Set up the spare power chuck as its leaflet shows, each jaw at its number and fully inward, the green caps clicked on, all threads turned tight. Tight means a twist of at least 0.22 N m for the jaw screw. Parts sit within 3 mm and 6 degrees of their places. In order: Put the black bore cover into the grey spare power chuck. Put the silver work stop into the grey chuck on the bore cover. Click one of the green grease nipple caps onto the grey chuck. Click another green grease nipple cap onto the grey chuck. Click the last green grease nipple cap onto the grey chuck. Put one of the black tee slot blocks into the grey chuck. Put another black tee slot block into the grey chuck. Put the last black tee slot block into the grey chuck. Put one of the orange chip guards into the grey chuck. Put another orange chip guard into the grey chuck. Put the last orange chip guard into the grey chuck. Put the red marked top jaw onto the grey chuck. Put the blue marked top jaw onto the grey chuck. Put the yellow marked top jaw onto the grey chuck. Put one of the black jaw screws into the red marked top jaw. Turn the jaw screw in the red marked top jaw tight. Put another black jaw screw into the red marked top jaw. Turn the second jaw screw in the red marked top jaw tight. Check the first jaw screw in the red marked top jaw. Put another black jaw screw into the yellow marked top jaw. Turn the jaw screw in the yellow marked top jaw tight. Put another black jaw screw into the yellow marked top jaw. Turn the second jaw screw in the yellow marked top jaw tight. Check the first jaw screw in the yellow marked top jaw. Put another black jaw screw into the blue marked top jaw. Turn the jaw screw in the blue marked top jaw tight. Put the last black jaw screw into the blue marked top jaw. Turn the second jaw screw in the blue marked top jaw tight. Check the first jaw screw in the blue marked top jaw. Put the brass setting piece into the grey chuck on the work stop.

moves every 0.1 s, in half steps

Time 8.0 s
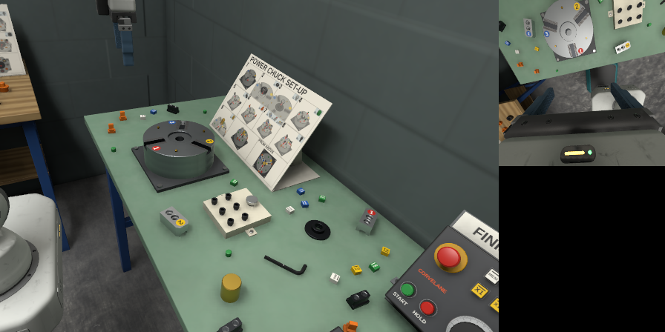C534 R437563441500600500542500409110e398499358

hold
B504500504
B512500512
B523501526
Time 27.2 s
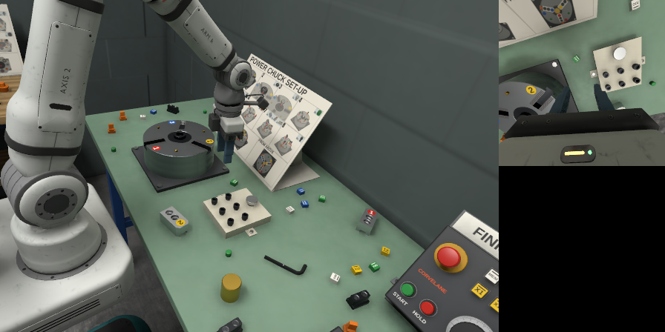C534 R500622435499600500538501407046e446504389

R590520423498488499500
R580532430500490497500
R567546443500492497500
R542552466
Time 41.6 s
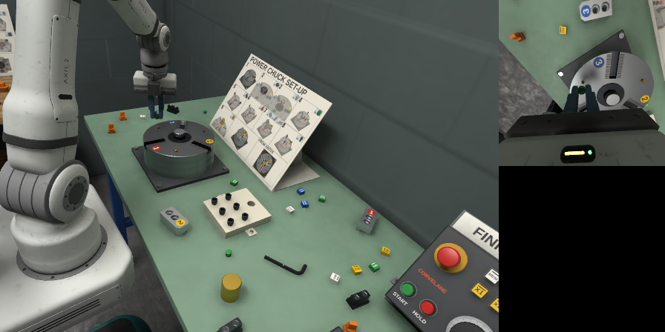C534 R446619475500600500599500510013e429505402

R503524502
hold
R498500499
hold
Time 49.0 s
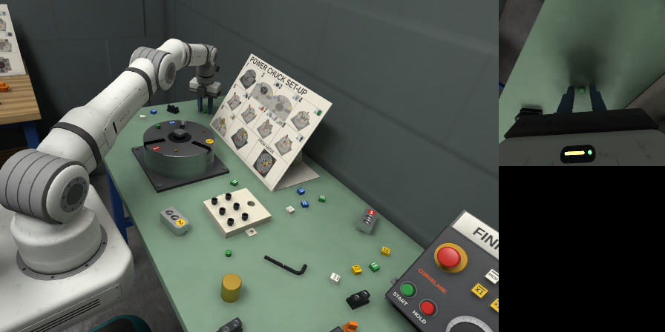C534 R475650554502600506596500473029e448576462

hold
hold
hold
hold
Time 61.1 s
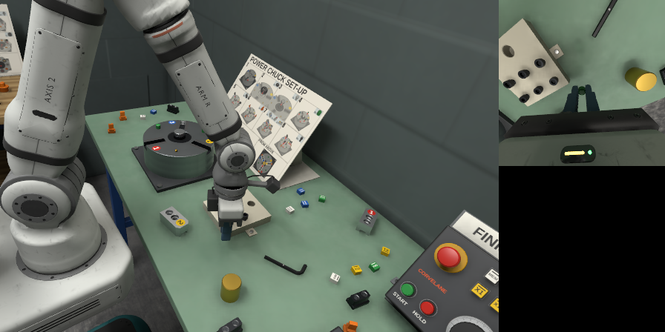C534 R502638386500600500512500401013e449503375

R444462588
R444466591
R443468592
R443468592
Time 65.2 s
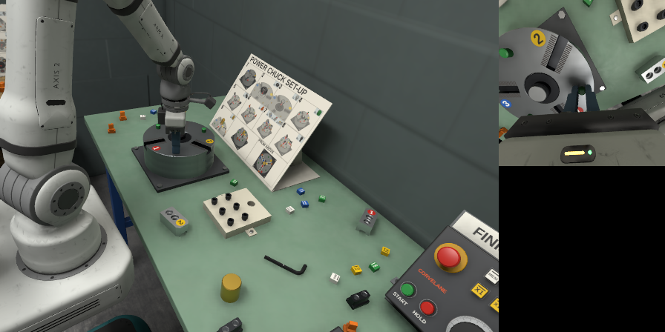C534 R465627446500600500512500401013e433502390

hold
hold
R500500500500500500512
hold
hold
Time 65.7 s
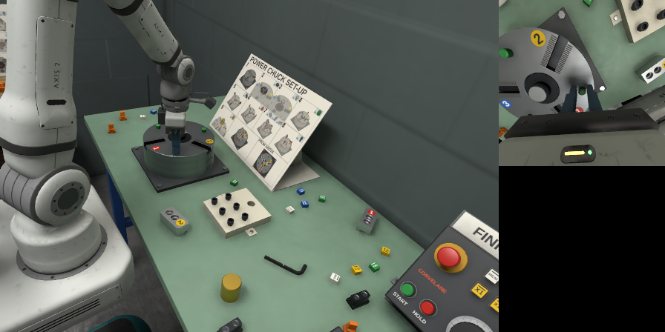C534 R465627446500600500512500401023e433502390

hold
hold
hold
R501474498
R503450492501498498506
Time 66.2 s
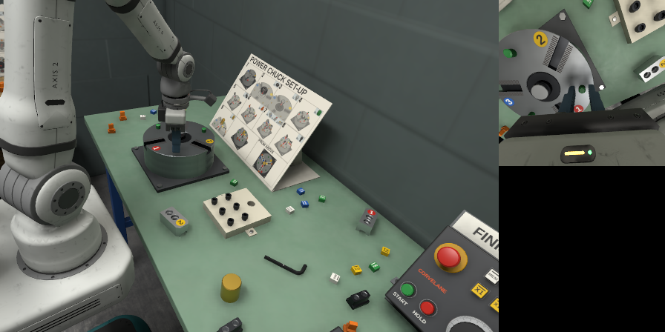C534 R465623446500600500513500401025e432502388

R515458458503496500500
R529480424500494500500
R541500402499490502500
R543510396500488500500
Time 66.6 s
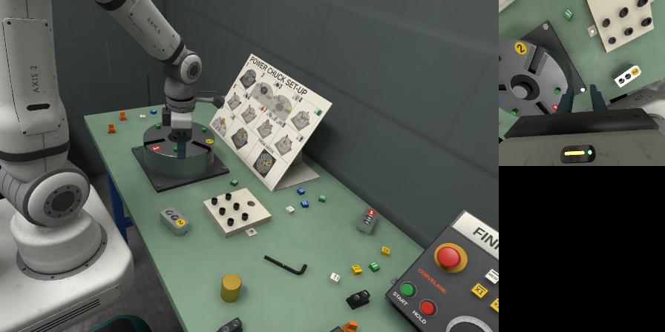C534 R471620429499600501519501402031e428500377

R543514394498488499500
R543514394498486499500
R544514392498486499500
R542514391498484499500
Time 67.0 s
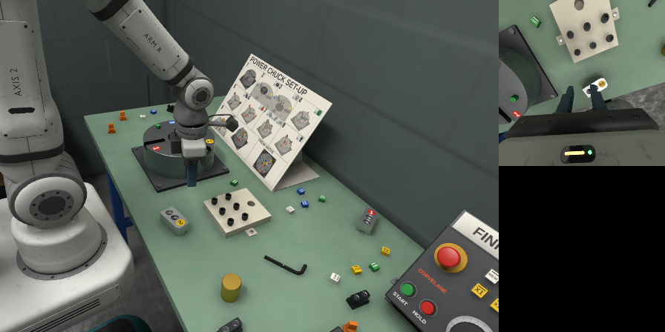C534 R480623407499600501528502404031e425499371

R542516391498484499500
R544516392497484498500
R544514392496484499500
R544514392497484500500
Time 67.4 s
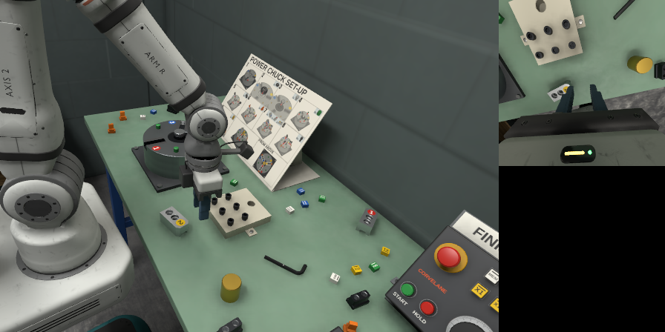C534 R489626384499600501540501408031e427499370

R544516392498484499500
R542516391498484499500
R542514391497484500500
R544514392497484500500
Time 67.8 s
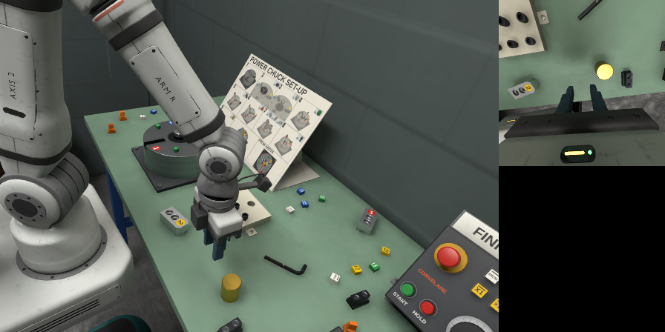C534 R498629361499600501550502414031e436500367

R544516392497486498500
R544516392497488498500
R540518397497490500500
R536524409497492500500
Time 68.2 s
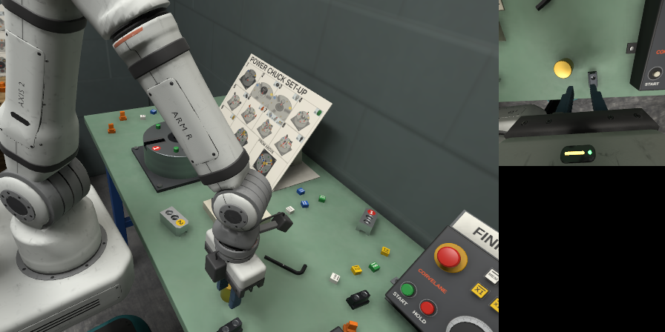C534 R507633339499600501557501418031e448503360

R523536442498494499500
R509540476498496499500
R504526495
hold
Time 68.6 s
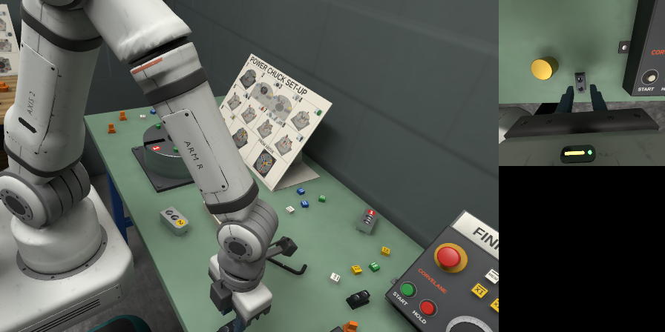C534 R509639334500600500559500419031e456506354

R500502500
hold
hold
hold
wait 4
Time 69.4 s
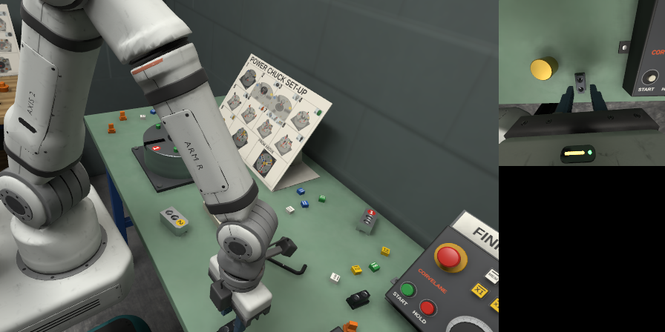C534 R509639334500600500559500419031e457507354

R499514502
R498530503
R498534503
R497528500
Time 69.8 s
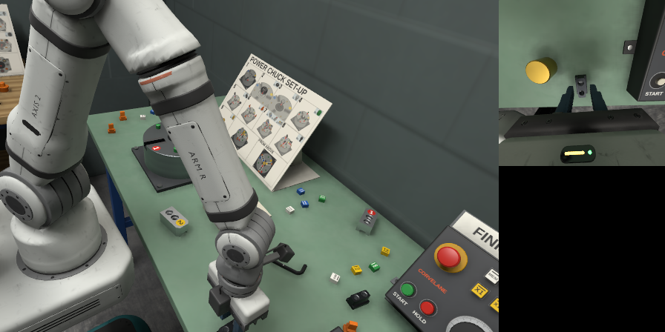C534 R509644334500600500559500419031e460508353

R497516500
hold
hold
hold
R500498500500500500469
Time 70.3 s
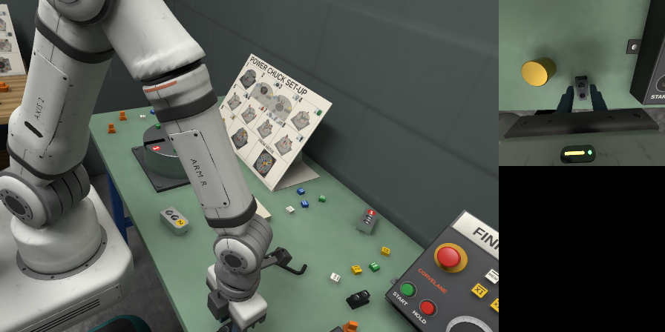C534 R508646334500600500559500419031e462509353

hold
R500500500
hold
hold
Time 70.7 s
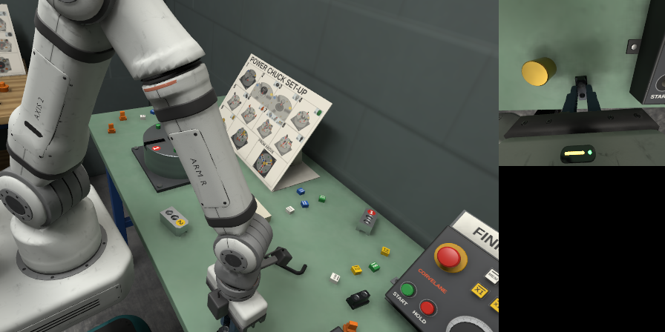C534 R508646334500600500559500419016e462509353

hold
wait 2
R502474501500502500500
R499448507500506500500
R495428529500512500500
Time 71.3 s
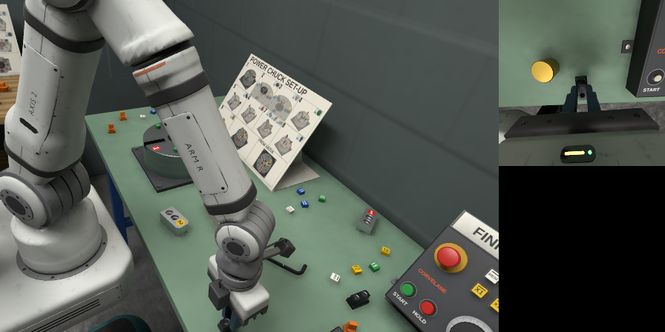C534 R508639335500600500556500417016e457507355

R492424555500516500500
R490442584502520501500
R487466601502524501500
R488480610502528501500
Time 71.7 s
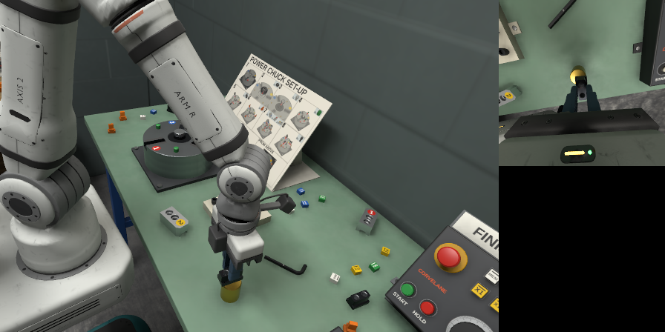C534 R506628354500600500542500409016e444502364

R486482611503530500500
R486484611501530498500
R485484613500532500500
R485484613502534501500
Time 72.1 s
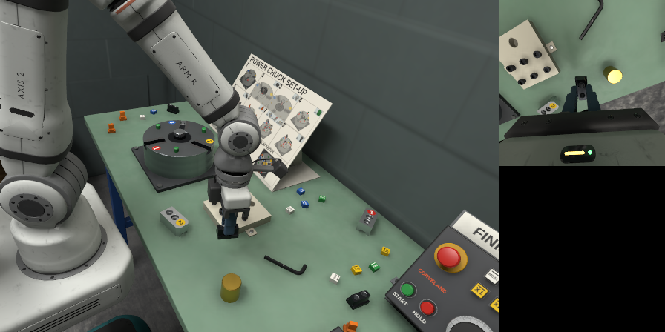C534 R503624378500600499520499402016e438500370

R486484611503534500500
R486484611503534500500
R485484613503534500500
R487484614503534500500
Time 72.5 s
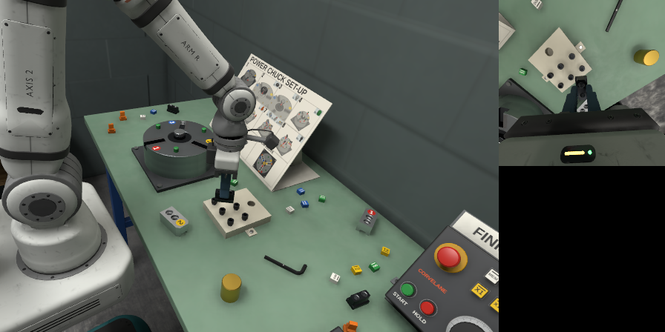C534 R500621402500600500494500400016e436500374

R488482613502534501500
R486484611502532501500
R485486613503530500500
R485484613503528500500
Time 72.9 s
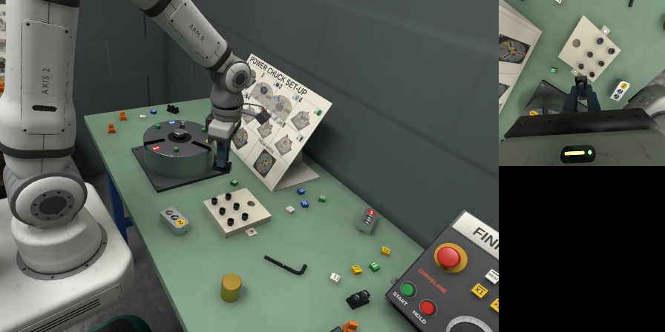C534 R497617426501600500471500404016e438501381

R486484611502526501500
R487486607502522501500
R489490598502518501500
R493508568502514501500
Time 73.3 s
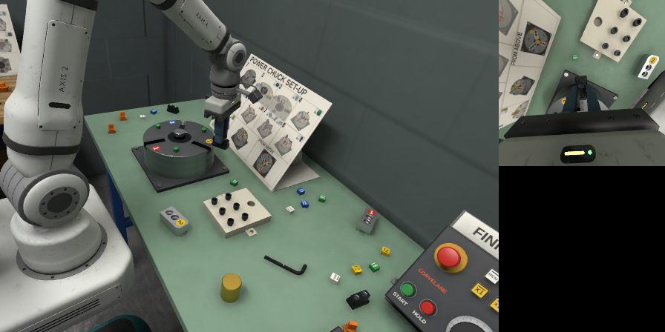C534 R494615447500600500456500410016e442504390

R496526535502508501500
R499522514
hold
hold
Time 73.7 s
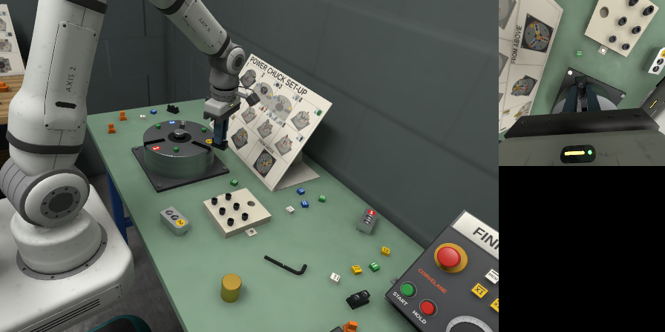C534 R494618450500600500454500411016e444505394

hold
hold
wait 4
R500510500
R500524500498502499500
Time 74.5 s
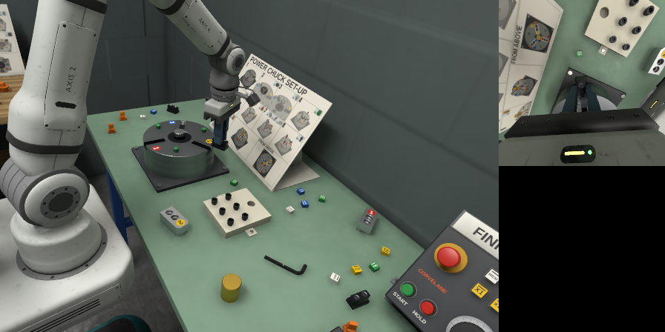C534 R494619450500600500454500411016e444505394

R500532500
R499532502
R497524500
R497516500
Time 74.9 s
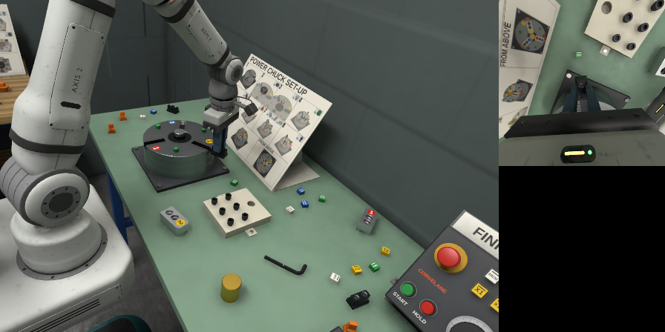C534 R494626450500600500454500411016e447507398

R496508502
R492504504
R489500504
R489498504
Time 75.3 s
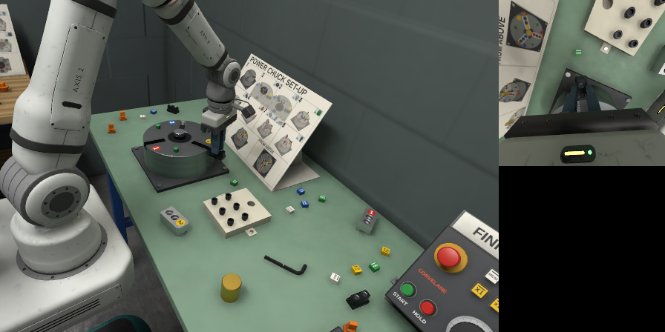C534 R492627451500600500454500411016e447507398

R491498505
R491500505
hold
R497498500
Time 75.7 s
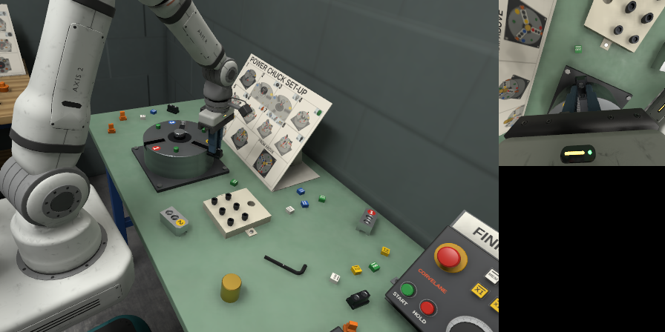C534 R491627452500600500454500411016e446507399

hold
hold
R483498509
R465498518
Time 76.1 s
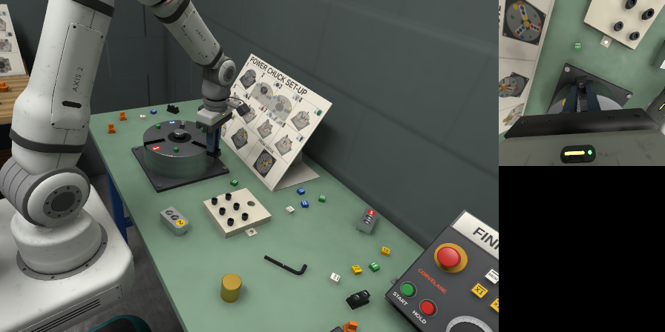C534 R488627453500600499453500411016e445507399

R456498521
R457498522
R462498519
R470498515
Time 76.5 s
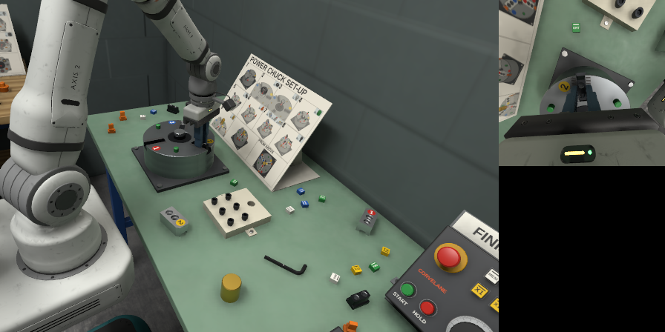C534 R480627458500600499454500411016e442506400

R484498508
R495498503
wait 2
R500498500
hold
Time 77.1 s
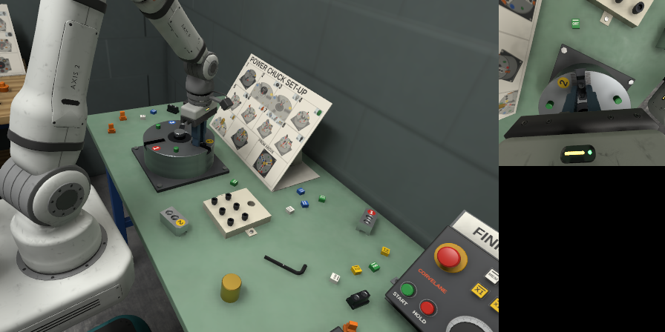C534 R479627458500600499454500411016e441506400

hold
hold
R500500500500500500511
hold
hold
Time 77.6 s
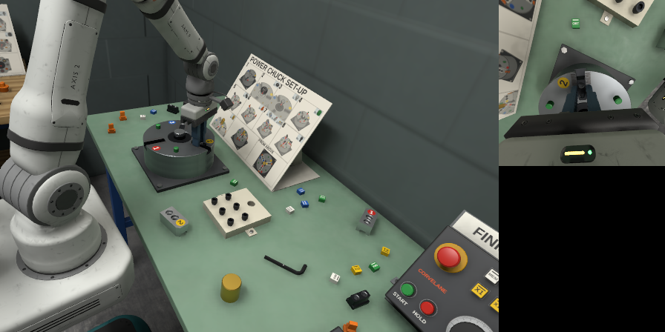C534 R479627458500600500454500411019e441506400

hold
hold
hold
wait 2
R497474500
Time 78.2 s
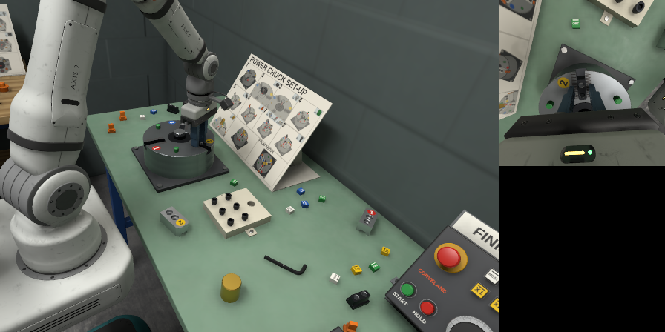C534 R479627458500600499454499411027e441506400

R502450497501498498504
R526454470501494498500
R553476442500490500500
R571496429499488502500
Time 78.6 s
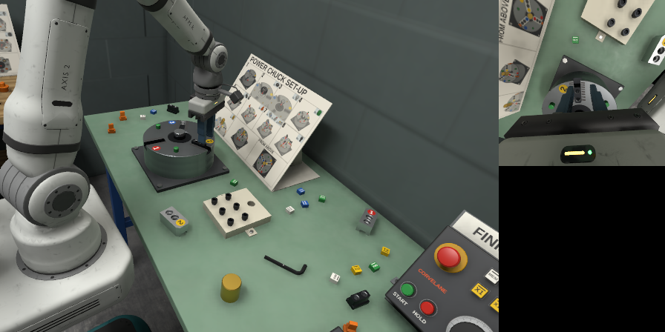C534 R486619450500600500458500409031e440504393

R576506422500484500500
R577512418500482500500
R578512416498482499500
R577512418498480499500
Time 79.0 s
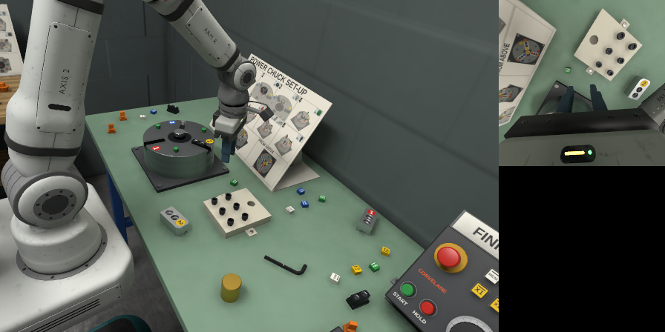C534 R503621433500600500471500404031e445504388

R577512418498478499500
R577512418498478499500
R579512419498476499500
R579512419498476499500
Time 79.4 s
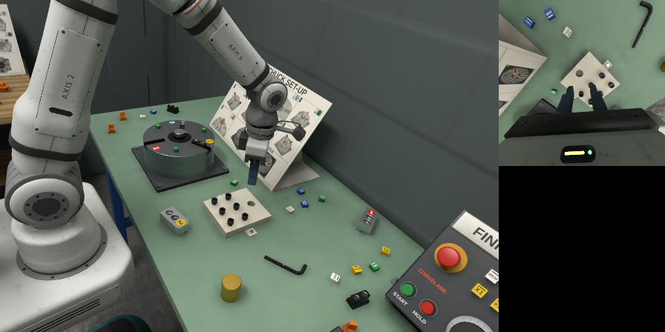C534 R519624415500600500488500401031e453506385

R578512416498476499500
R580512418498476499500
R579514419498476499500
R577514418500476500500
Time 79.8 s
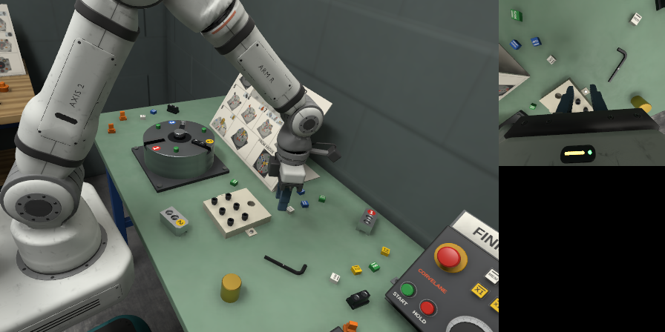C534 R536626397500600500506500400031e464509380

R577512418500476500500
R577512418498476499500
R577512421498478499500
R576512420498480499500
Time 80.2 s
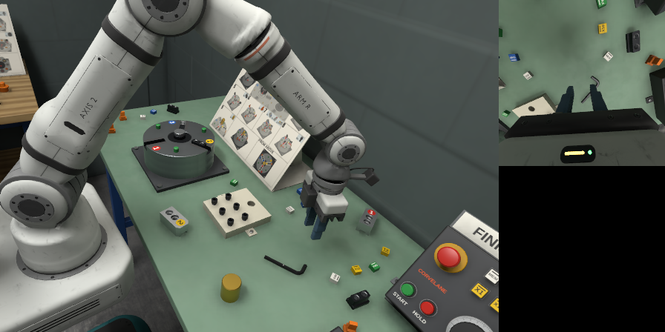C534 R553629380499600501523501403031e476516374

R577512418498480499500
R577512418498482499500
R576512420500484497500
R571516426501486498500
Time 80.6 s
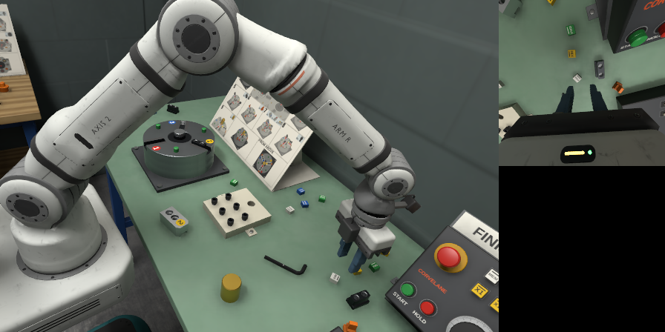C534 R569632362500600501536501407031e488524367

R562522434500488500500
R539532460498492499500
R515538484498496499500
R501524498
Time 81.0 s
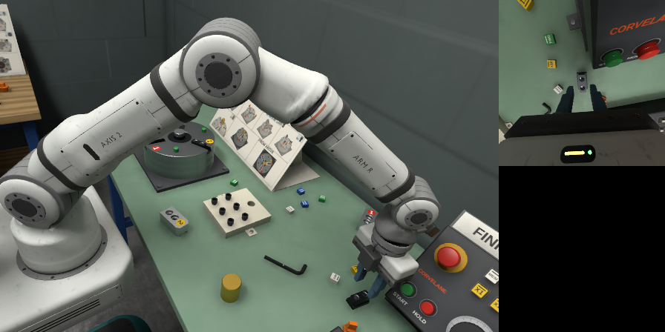C534 R576639355500600501541501409031e496533362

R500508500
hold
hold
hold
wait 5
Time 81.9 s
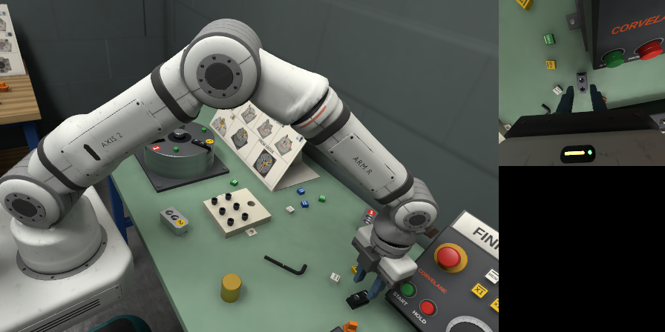C534 R576639355500600500540500409031e496533362

R498516499
R498530499
R498534499
R498528499
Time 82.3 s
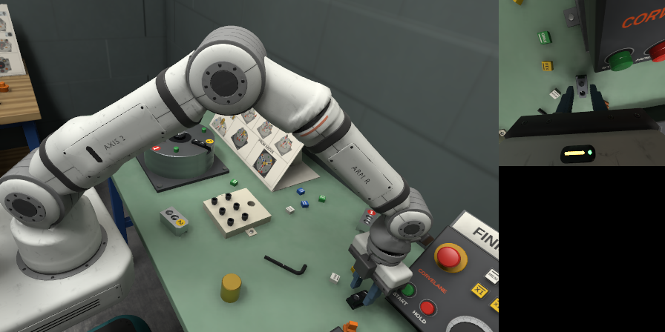C534 R576645355500600500540500409031e498535362

R498516499
hold
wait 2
R500500500500500500469
hold
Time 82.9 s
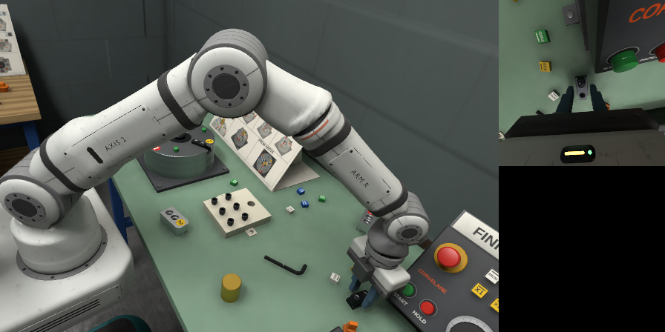C534 R576646354500600500540500409027e499536362

hold
hold
hold
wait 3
R499472502
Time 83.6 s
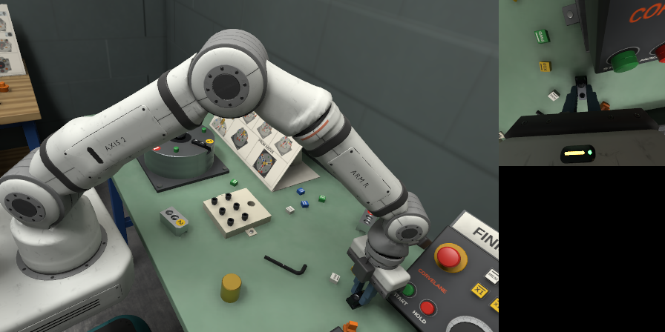C534 R576646354500600500540500409016e499536362

R495444506500496500500
R479424527498492499500
R461426550500488500500
R443446572500486500500
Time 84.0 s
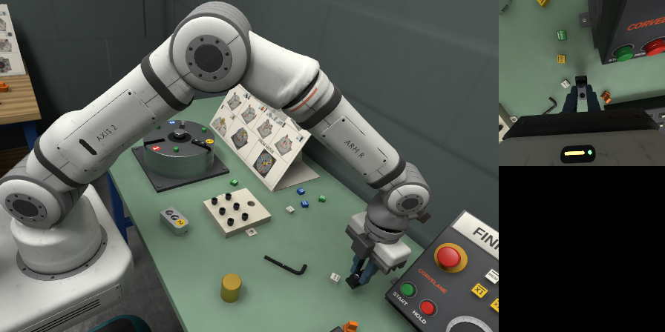C534 R571632360500600500545500411016e491527365

R433470585500484500500
R428482591500482500500
R427484593502482501500
R428486591500480503500
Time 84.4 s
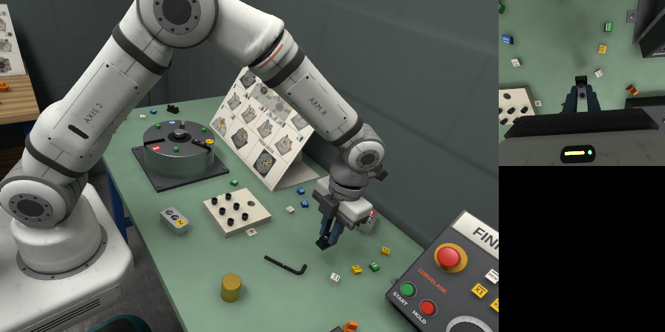C534 R556627379501600500556500417016e479517373

R430486593500480503500
R428486591500478500500
R428486591500476500500
R428486591502476501500
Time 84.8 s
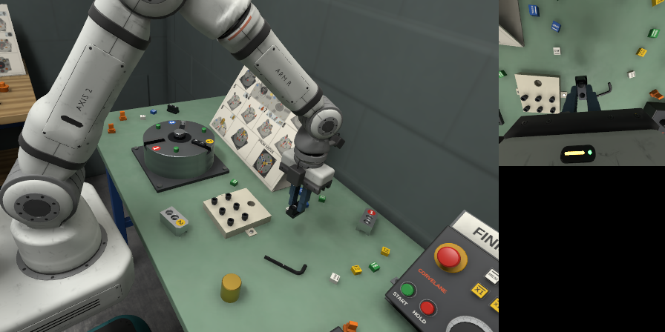C534 R541624399501600499569499428016e468511381

R428486591502476501500
R428484591502476501500
R427484593500476500500
R427486593500474500500
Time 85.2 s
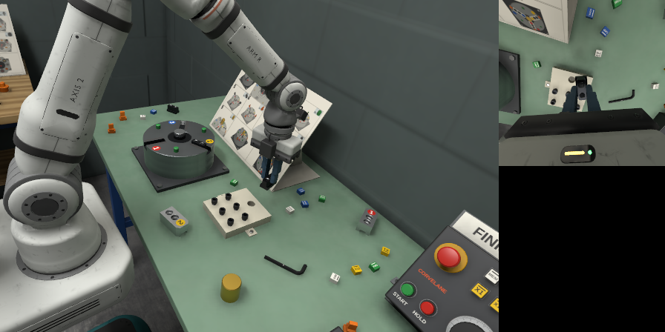C534 R525621419501600499581499442016e458508387

R428486591502474501500
R428486591502476501500
R430486593502476501500
R429486594502474501500
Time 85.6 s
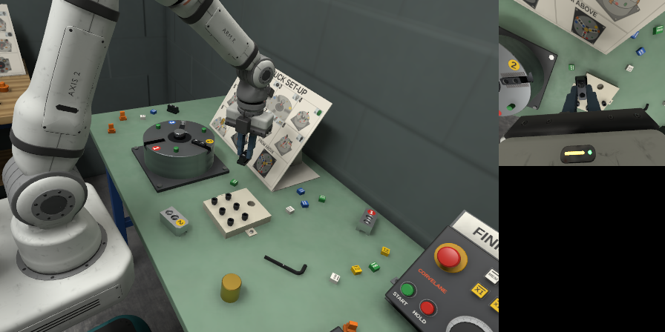C534 R510619439500600500591499458016e450506392

R429484594502476501500
R427484593500476500500
R427486593500476500500
R430486593502478501500
